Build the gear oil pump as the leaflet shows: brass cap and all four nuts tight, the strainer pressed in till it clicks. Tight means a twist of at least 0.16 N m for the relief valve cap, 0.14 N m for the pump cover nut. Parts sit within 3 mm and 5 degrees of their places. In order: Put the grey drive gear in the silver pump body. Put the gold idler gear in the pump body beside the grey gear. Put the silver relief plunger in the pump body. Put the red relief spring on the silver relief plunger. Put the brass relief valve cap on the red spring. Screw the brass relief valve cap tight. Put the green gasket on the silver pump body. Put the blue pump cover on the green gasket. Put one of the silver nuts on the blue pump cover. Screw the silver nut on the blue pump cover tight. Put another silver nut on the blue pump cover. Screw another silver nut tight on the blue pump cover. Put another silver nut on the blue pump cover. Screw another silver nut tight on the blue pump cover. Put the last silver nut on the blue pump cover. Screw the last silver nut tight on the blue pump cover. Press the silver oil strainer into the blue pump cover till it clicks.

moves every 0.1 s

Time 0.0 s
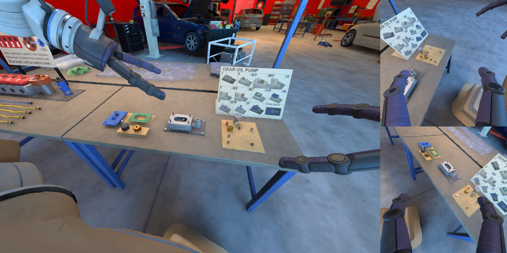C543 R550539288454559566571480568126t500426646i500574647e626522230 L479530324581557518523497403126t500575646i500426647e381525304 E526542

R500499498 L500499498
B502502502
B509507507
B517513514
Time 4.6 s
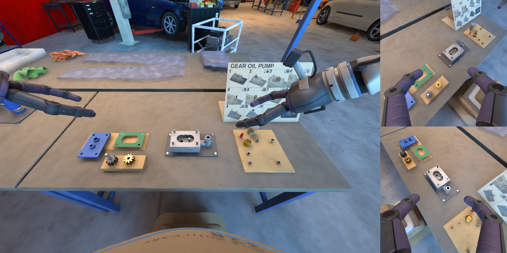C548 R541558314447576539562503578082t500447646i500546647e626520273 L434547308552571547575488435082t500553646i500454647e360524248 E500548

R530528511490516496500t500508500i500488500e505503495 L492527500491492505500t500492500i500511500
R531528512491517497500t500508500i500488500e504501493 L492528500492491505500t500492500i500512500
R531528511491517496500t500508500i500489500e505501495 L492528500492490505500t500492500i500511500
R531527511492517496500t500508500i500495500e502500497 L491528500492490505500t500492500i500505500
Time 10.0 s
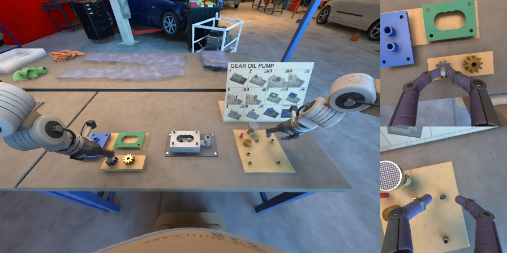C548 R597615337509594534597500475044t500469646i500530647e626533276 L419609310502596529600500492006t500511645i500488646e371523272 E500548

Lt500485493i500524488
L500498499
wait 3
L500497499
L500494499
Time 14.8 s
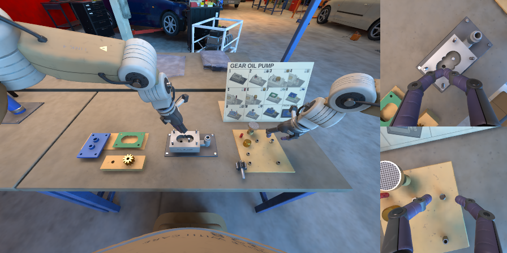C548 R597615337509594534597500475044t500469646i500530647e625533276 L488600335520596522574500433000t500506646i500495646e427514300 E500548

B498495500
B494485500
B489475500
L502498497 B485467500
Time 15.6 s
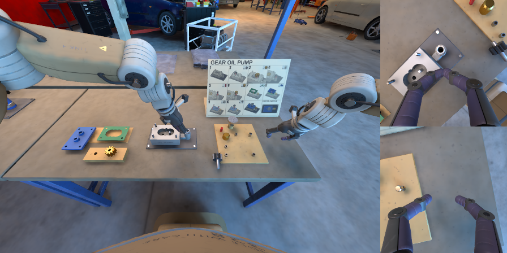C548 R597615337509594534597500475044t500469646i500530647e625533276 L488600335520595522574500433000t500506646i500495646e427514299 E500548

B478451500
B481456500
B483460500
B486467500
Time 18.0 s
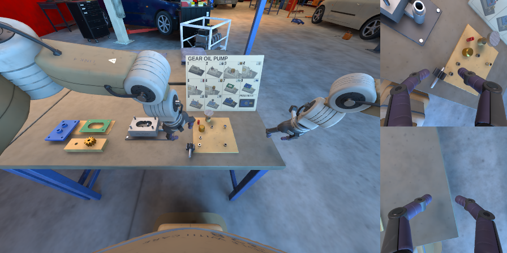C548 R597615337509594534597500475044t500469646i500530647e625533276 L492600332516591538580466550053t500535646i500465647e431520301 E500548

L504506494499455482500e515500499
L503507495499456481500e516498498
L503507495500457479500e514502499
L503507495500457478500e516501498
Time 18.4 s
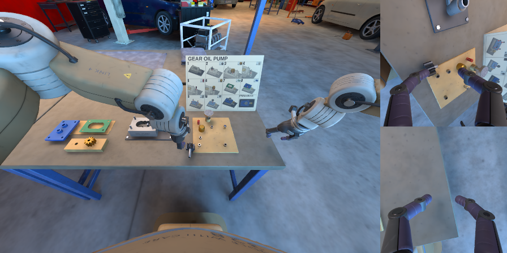C548 R597615337509594534597500475044t500469646i500530647e625533276 L493603331512588547520452585053t500535646i500465647e438519301 E500548

L503507495500458478500e519501497
L504506495501458477500e519502497
L504507495501459475500e517507498
L503508496501460474500e518506497
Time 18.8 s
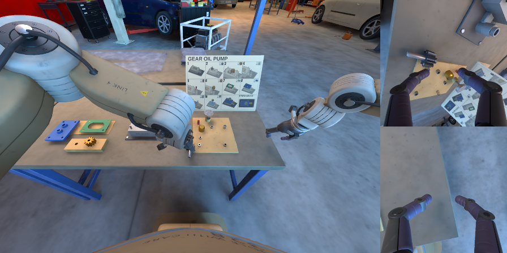C548 R597615337509594534597500475044t500469646i500530647e625533276 L496607329510583555443459571053t500535646i500465647e445520299 E500548

L503509495501460474500e519510497
L504509495502462474500e520510496
L503509495502465475500e518510496
L502506497502475481500e511510498
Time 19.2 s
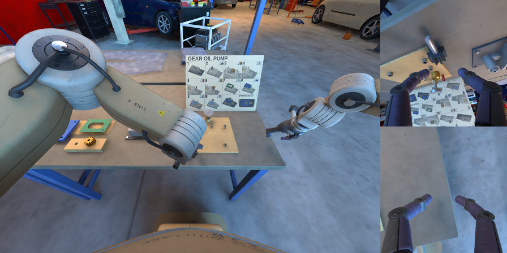C548 R597615337509594534597500475044t500469646i500530647e625533276 L497611328507578562404489525053t500535646i500465647e454524298 E500548

L501504497501484488500e505511500
L500501498500492494500e501508501
L499499499
hold
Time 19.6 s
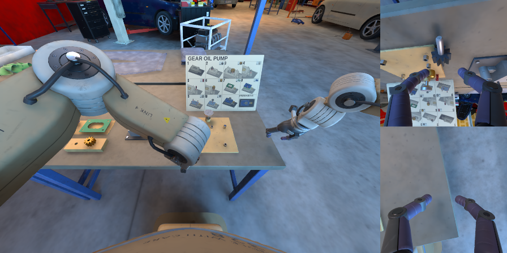C548 R597615337509594534597500475044t500469646i500530647e625533276 L498613327507577564401500510053t500535646i500465647e455527298 E500548

hold
hold
hold
L500499498
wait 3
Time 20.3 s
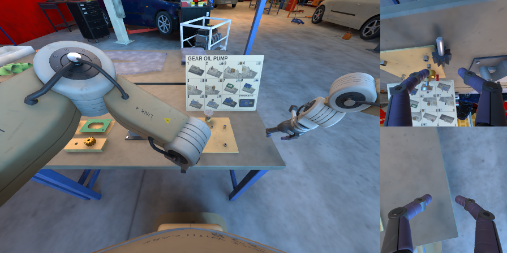C548 R597615337509594534597500475044t500469646i500530647e625533276 L498613327507577564401500510053t500535646i500465647e455527298 E500548

L500501499e500505501
L500503498e500512503
L501507498e500515503
L501510498500499500500e502515502
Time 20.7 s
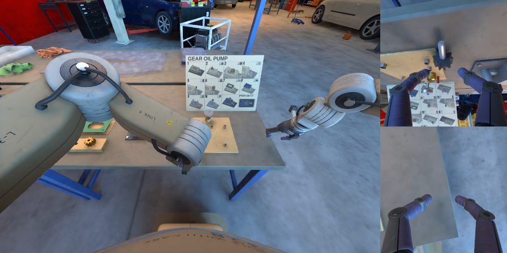C548 R597615337509594534597500475044t500469646i500530647e625533276 L499616327506577564401500510053t500535646i500465647e455531298 E500548

L500511499
L499511499
L499510499
L499508498
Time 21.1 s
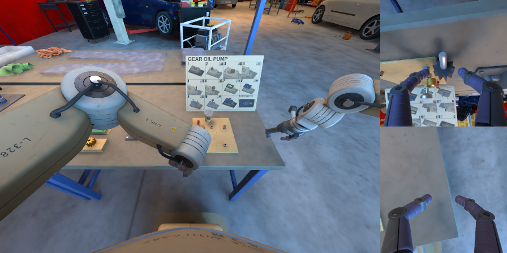C548 R597615337509594534597500475044t500469646i500530647e625533276 L499621327506577564400500509053t500535646i500465647e456536298 E500548

L499505499
L499503499e497510501
Le497508501
hold
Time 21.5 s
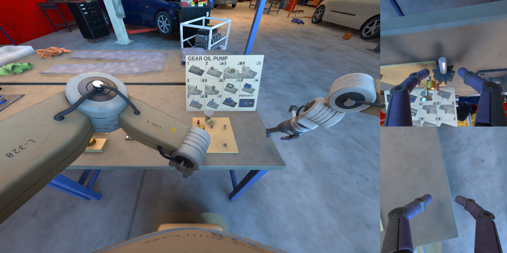C548 R597615337509594534597500475044t500469646i500530647e625533276 L499622327506577564400500509053t500535646i500465647e455539299 E500548

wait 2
Lt500496501i500505500
L499499499
Lt500495500i500506499
Lt500494500i500506500
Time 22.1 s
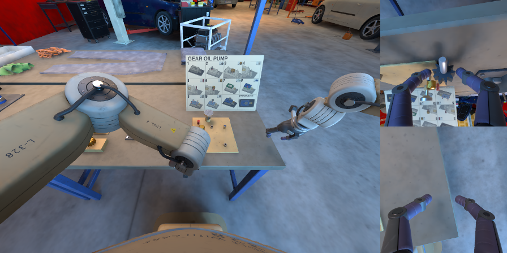C548 R597615337509594534597500475044t500469646i500530647e625533276 L499622327506577564400500510045t500531646i500469647e455538299 E500548

Lt500494500i500506500
Lt500499500i500505500
Lt500498499i500502499
Lt500492498i500511497
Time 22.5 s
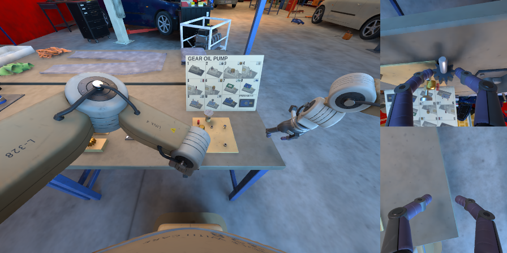C548 R597615337509594534597500475044t500469646i500530647e625533276 L499622327506577564400500510039t500529646i500473647e455538299 E500548

Lt500485496i500519494
Lt500482494i500525491
hold
Lt500484495i500524492
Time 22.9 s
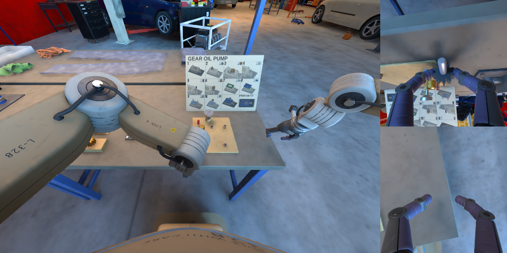C548 R597615337509594534597500475044t500469646i500530647e625533276 L499622327506577564400500510030t500524645i500477645e455538299 E500548

hold
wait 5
L499498499
L499495499e501494500
L499491499t500488497i500519494e502490499
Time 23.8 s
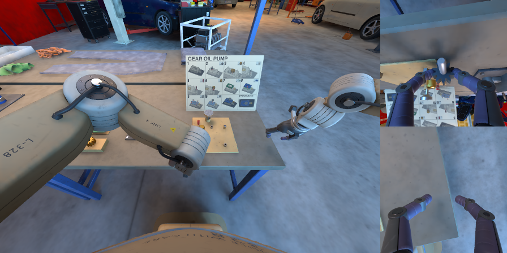C548 R597615337509594534597500475044t500469646i500530647e625533276 L499622327506577564400500510029t500523645i500477646e455537298 E500548

L499486498t500487496i500520493e501487500
L499481498t500485495i500522491e499487500
L499479499e500485500
L499479499e500482498
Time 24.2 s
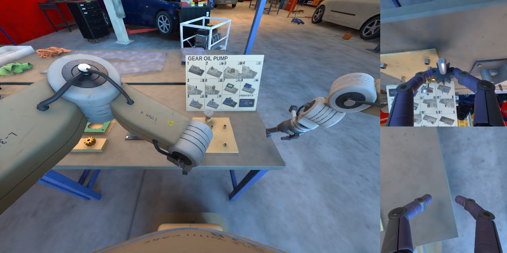C548 R597615337509594534597500475044t500469646i500530647e625533276 L499614327506577564400500510029t500523645i500477646e456531298 E500548

L498479499i500522492
L493479499500502503500e497481498
L484477500500504507500e494470496
L472478501499507512500e490461493
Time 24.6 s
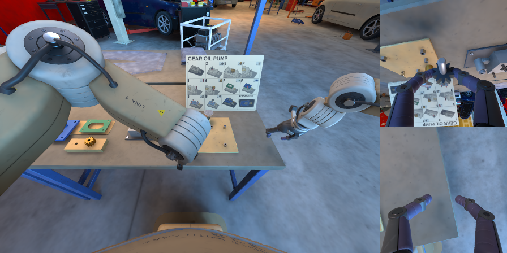C548 R597615337509594534597500475044t500469646i500530647e625533276 L496606327504577564401495513029t500523645i500477646e454521297 E500548

L458483501497511518500e486460491
L448488501496513522500e479469495
L444494502495514524500e475483500
L442498502494515525500e472490503
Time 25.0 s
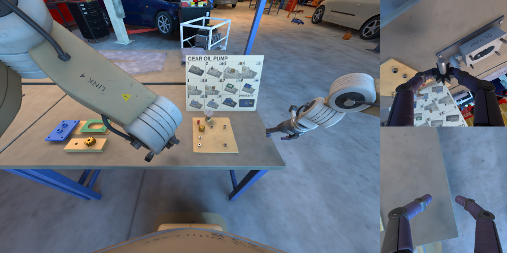C548 R597615337509594534597500475044t500469646i500530647e625533276 L472602328490580559414464535029t500523645i500477646e445507295 E500548

L443499502493516524500e472492502
L443499502492516524500e472493501
L444498502491515523500e474496500
L442498502490515524500e473497500
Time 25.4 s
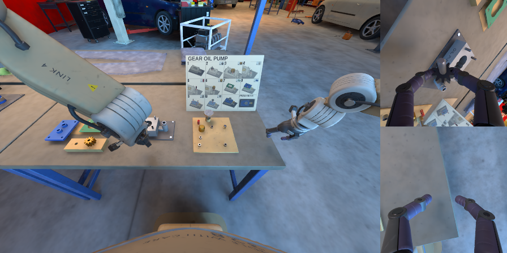C548 R597615337509594534597500475044t500469646i500530647e625533276 L447602329475581553442444559029t500523645i500477646e433504295 E500548

L443498502490515523500e474499500
L443499501489515522500e474500499
L444499501488515522500
L443498502487516522500
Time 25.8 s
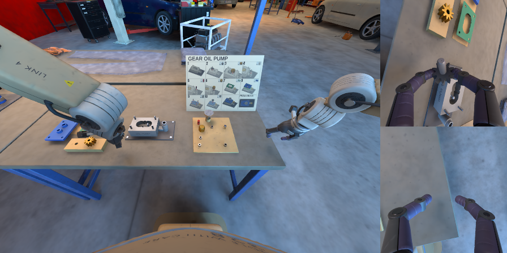C548 R597615337509594534597500475044t500469646i500530647e625533276 L425602330462579547474441577029t500523645i500477646e421504295 E500548

L444498502487515521500
L444499502486515521500
L443499502485515521500
L444499502485514520500e471513497
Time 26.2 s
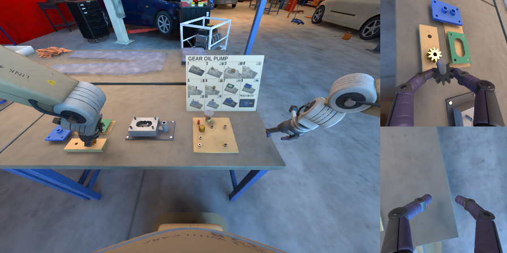C548 R597615337509594534597500475044t500469646i500530647e626533276 L396602332446574540514461591029t500523645i500477646e409506293 E500548

L445498502484513519500e467519496
L445500501483513519500e469521496
L448503501484513518500e473522496
L458509501487510515500e480525499
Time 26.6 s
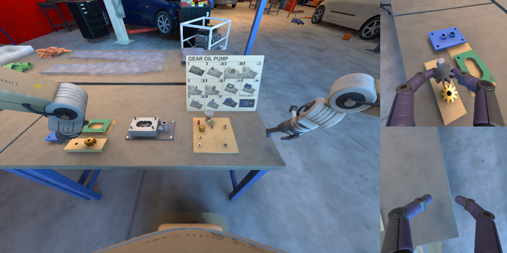C548 R597615337509594534597500475044t500469646i500530647e626533276 L373604333434567534538491592029t500523645i500477646e395514291 E500548

L472519500491506510500e489527503
L486522500495504505500e497525506
L497518500
L501512499
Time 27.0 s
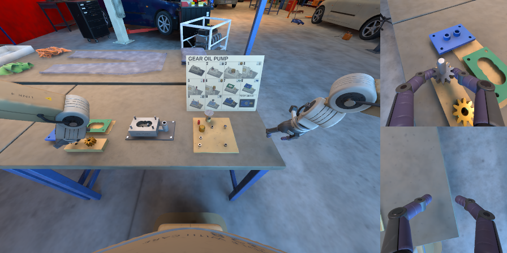C548 R597615337509594534597500475044t500469646i500530647e626533276 L367612333431565532542500591029t500523645i500477646e392523292 E500548

hold
L501499499
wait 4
L501498499
hold
